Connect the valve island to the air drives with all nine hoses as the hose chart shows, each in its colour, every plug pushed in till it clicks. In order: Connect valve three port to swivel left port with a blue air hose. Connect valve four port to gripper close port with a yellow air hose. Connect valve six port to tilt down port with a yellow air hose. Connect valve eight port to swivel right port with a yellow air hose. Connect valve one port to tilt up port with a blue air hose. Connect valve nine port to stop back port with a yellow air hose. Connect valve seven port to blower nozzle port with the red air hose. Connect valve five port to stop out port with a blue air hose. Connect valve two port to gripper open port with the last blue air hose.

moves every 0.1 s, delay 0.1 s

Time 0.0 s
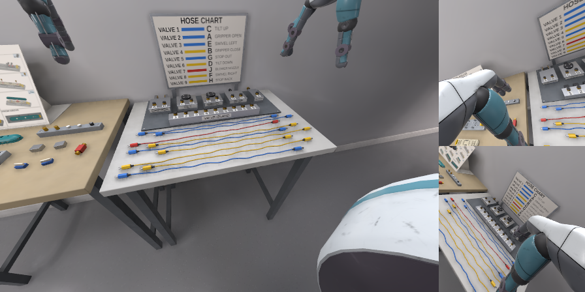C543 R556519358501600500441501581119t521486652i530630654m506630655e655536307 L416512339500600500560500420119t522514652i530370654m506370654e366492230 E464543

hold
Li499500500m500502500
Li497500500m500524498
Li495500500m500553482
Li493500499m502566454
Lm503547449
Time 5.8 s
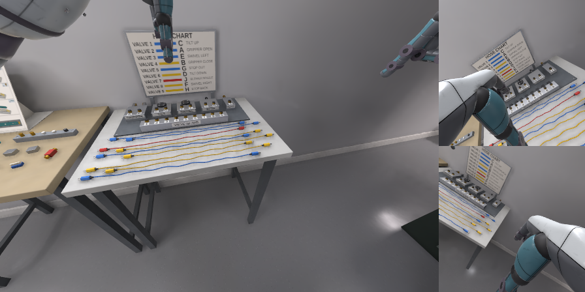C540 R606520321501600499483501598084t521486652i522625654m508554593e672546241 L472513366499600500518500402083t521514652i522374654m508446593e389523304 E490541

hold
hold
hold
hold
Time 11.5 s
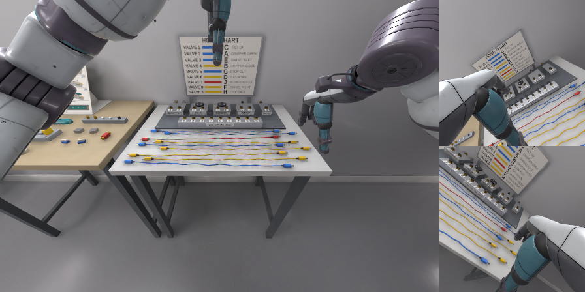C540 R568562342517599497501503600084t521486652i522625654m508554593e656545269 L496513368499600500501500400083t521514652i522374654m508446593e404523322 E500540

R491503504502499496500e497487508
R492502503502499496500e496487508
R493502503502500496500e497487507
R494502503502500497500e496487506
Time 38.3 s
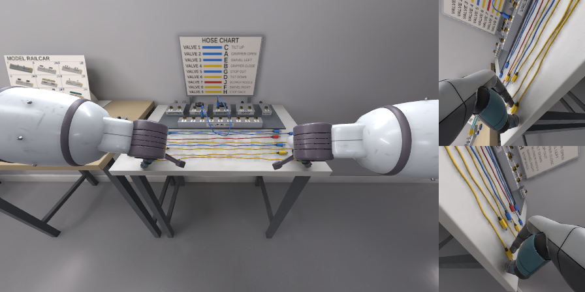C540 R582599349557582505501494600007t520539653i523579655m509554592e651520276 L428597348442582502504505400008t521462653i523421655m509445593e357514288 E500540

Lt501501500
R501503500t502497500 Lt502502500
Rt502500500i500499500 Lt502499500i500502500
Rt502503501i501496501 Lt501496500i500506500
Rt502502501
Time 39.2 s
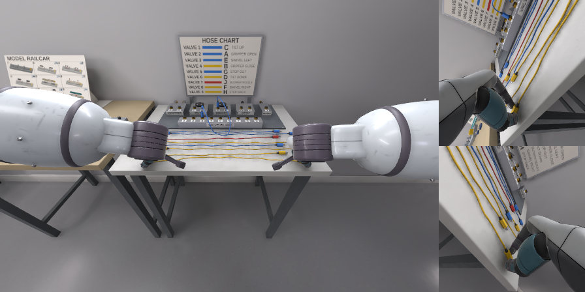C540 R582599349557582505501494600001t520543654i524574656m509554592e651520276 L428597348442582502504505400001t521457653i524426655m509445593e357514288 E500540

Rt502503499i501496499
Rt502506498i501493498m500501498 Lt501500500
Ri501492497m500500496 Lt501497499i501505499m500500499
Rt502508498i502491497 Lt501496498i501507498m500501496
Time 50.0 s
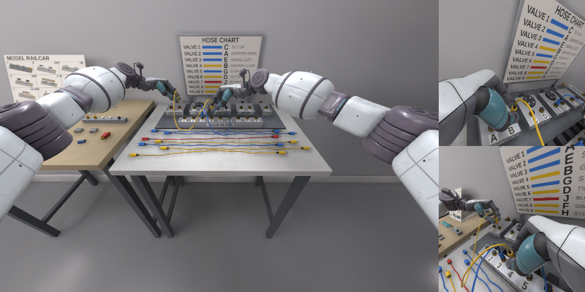C540 R493580419433569473463499593000t520544653i524573655m509556578e605547317 L438577448571569488483500401000t523456652i525429654m509444578e392544316 E500540

hold
hold
Rt503509497
hold
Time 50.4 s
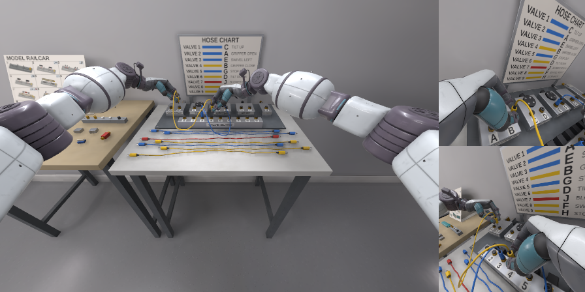C540 R493580419433569473463499593000t520544653i524573655m509556578e605547317 L438577448571569488483500401000t523456652i525429654m509444578e392544316 E500540

hold
hold
hold
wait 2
R498503500499500502500 L500503501501500498500
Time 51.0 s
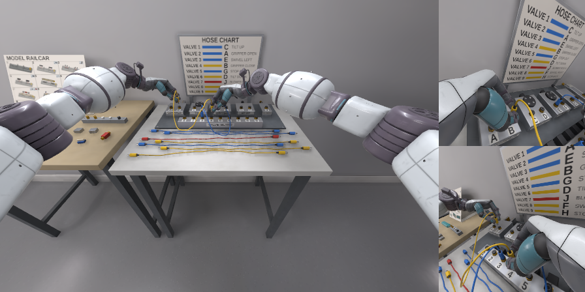C540 R493580419433569473463499593000t521545653i524573655m509556578e605547317 L438577448571569488483500401000t523456652i525429654m509444578e392544316 E500540

R497507500498500504500 L500506501502500498500
R498509500498500504500 L500508501502500499500
R499507500t502510498i502490497 L500506501
R500504500
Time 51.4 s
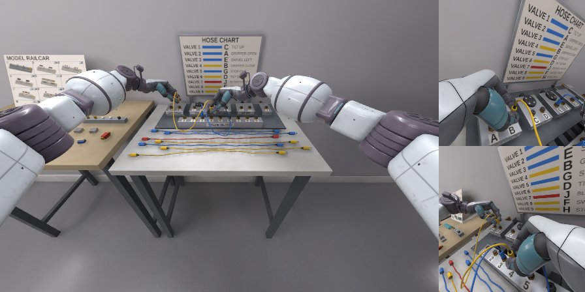C540 R492582419430565472463500593000t521545653i524573655m509556578e604551316 L438579448572568489483502401000t523456652i525429654m509444578e391547316 E500540

hold
hold
Rt502511497i501489497
hold
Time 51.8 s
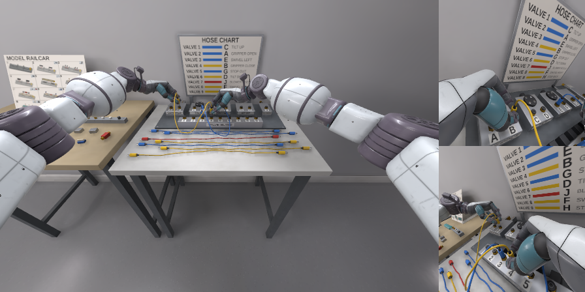C540 R492583419430565472463500593000t521545653i525573655m509556578e604551317 L438580449572568489483502401000t523456652i525429654m509444578e391547316 E500540

hold
hold
hold
hold
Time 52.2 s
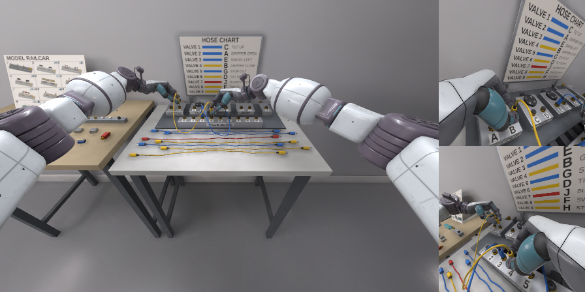C540 R492583419430565472463500593000t520544653i524572655m509556578e604551316 L438580448572568489483502401000t523456652i525429654m509444578e391547316 E500540

hold
hold
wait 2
R499500499 L500501499e498497499
R499501499 L500502499
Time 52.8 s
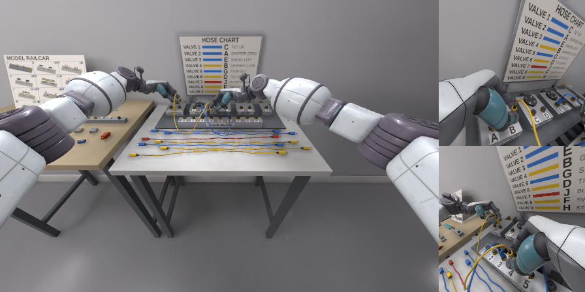C540 R492583419430565472463500593000t520544653i524572655m509556578e604551316 L438580448572568489483502401000t523456652i525429654m509444578e391547316 E500540

R500503500 L499503500
R500505500 L500504500
R500505500 L500505500
R500504500 L500504500t503480493
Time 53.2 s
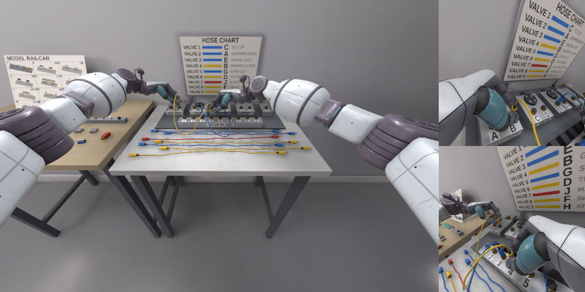C540 R492584419430565472463500593000t520545653i524572655m509556578e604552316 L438581448572568489483502401000t523456652i525429654m509444578e391547316 E500540

R500504500t502512497 L500505500
R500504500t502514496i502487496
Rt503517495i503484495
Rt503519494i503482494
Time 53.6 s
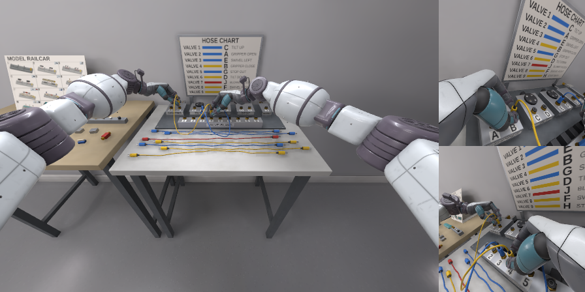C540 R492585419430565472463499593000t520545653i524573655m509556578e604553317 L438582448572568489483503401000t523456652i525429654m509444578e391548316 E500540

Rt503521492i503479492
R500503501499500500500t504527490i504473489 Lt504476491i504521491
R499504502496500499500t505532487i506468486 L501505500501500501500t504472489i504525489
R499504502494500498500t505533486i505468485 L501505500503500502500i504526488
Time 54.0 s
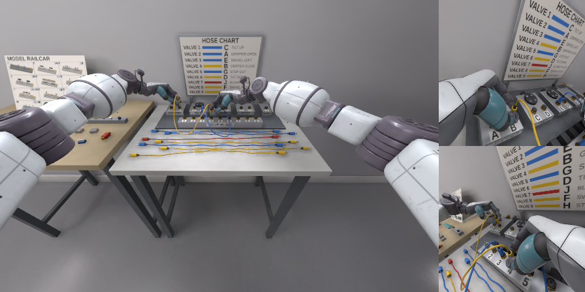C540 R492585419430565471463501593000t521545653i528571655m509556578e604553317 L438582448572568490483503401000t523456652i527429654m509444578e391548316 E500540

R498505503 L501506500t503472488i500527487
R499509503i505468485e497499502 L500509501i500527487
R500511503 L501512502
R500511503 L500512502
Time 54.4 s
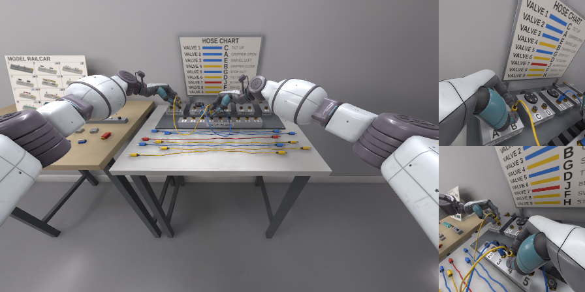C539 R492586420430565469463505593000t520545653i525571655m509556578e602551318 L438583448571569491483505402000t523455652i526429654m509444578e389549316 E500540

R500512503 L500513502
R499513503 L500515503
R499514503 L500517503
R499515503 L500518503t502473489
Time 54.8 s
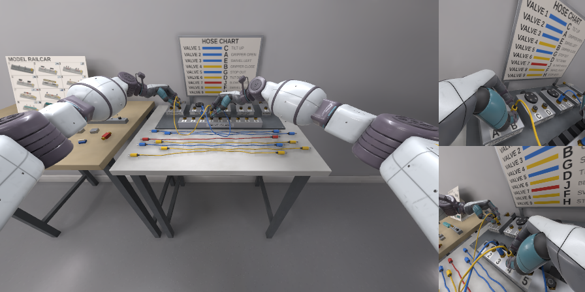C539 R492587420430565469463505593000t521545653i526571655m509556578e601552319 L438584449572569492483506402000t523455652i526429654m509444578e390550316 E500540

hold
R499512503 L500514502
hold
hold
R499507503 L500509502
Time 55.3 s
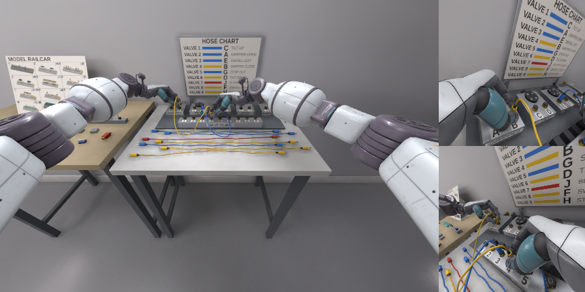C539 R492588420430565469463505593000t521545653i526571655m509556578e601553319 L438584449572569492483506402000t523455652i526429654m509444578e390550316 E500540

R499504503i504469485m500499500 L500504502t501479492i502521491
Rt503524490i502477490m500499503 L500504502t501493498i501507498
R500504502t502507497i500494497m500499507 Lt501500500i501500500
R500504502t501494500i499507500m500499512 Lt501500500i501499500
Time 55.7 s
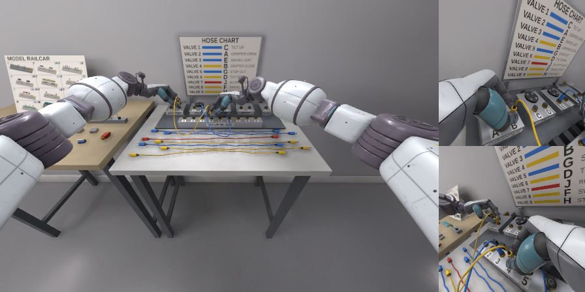C539 R491587420431565468463505593000t520544653i524571655m509555580e601552318 L438584448571569491483505402000t522456652i525428654m509444578e389549315 E500540

Rt501493500i499509500 Lt501500500
Rt501493500i499509500m500500506 Lt500500499i500499500
Ri499504500m500500503 L500501501t500502499i500497500
Rt500499500i500500501m500500502 Lt499501499
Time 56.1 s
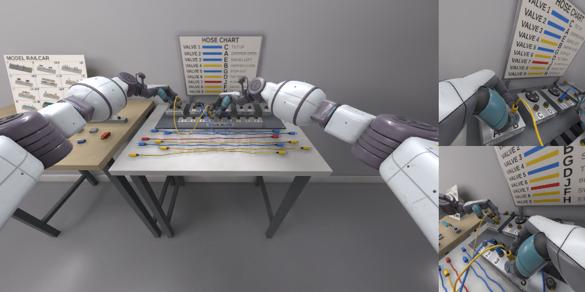C540 R492588419431565468463505593011t521536653i523580654m509554592e601552318 L438585448571570491483505402003t524459652i526426654m509444578e390549315 E500540

R501500500t500501500 Li500499500
R503497502i500499500 L498497500
R506493503 L495493500
R511486505 L491487500
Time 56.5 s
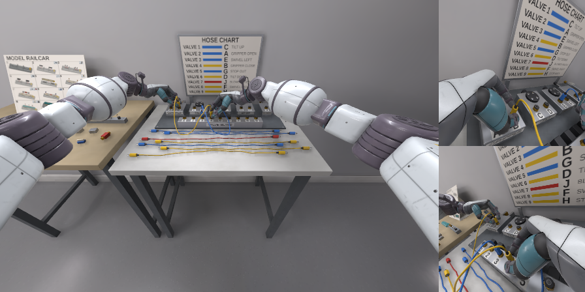C540 R493586420431565468463505593009t521537653i523579655m509554593e602552317 L437583448571570491483505402004t523460651i526425654m509444578e389549315 E500540

R515480507 L488481500t500501501i500499500m500501504
R518473508e503485500 L485473498t499502501i498498500m500500507e495483499
R519468508e503481500 L484468496t499502501i498497500m500500507e491480497
R520465506500500499500e505479499 L484464493500500501500t499502501m500500508
